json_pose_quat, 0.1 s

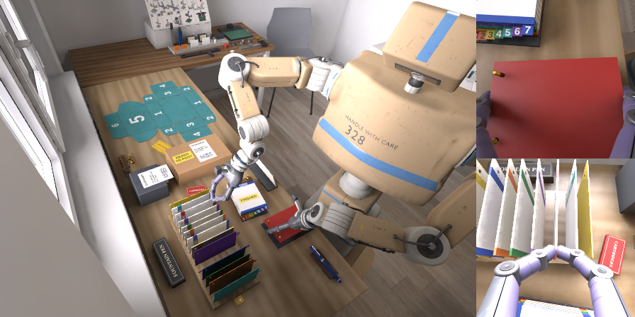R 476 -311 112, 56 -15 -82, -26 -97 0, 0, tips 0 -6 145, 0 6 145. L 315 -99 27, -11 -48 -87, -97 26 -2, 126, tips 0 81 141, 0 -80 142. Base. Camera 861 111 914, -52 -45 -72, -70 71 7
{"right": {"position": [0.476, -0.311, 0.112], "rotation": [0.039, 0.945, -0.124, 0.300], "gripper": 0.000, "thumb": [0.000, -0.006, 0.145], "index": [0.000, 0.006, 0.145]}, "left": {"position": [0.315, -0.099, 0.027], "rotation": [0.199, 0.587, -0.767, 0.163], "gripper": 0.126, "thumb": [0.000, 0.081, 0.141], "index": [0.000, -0.080, 0.142]}, "base": [0.000, 0.000, 0.000]}

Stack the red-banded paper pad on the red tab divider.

{"right": {"position": [0.476, -0.311, 0.110], "rotation": [0.036, 0.945, -0.124, 0.300], "thumb": [0.000, 0.019, 0.128], "index": [0.000, -0.031, 0.118]}, "left": {"position": [0.314, -0.099, 0.023], "rotation": [0.199, 0.587, -0.767, 0.164], "thumb": [0.000, 0.084, 0.139], "index": [0.000, -0.083, 0.140]}}
